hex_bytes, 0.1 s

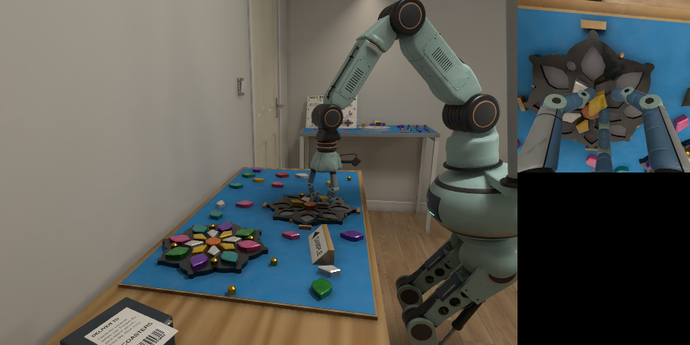R 200 368 1023, 1 100 0, -64 1 -77, 28, tips 0 -22 147, 18 10 146, -20 13 147. Base. Camera 433, -1 26 96, 100 3 0

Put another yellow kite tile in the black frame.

80C80B8488047F87EFD3F800800800800800800800800800800800800
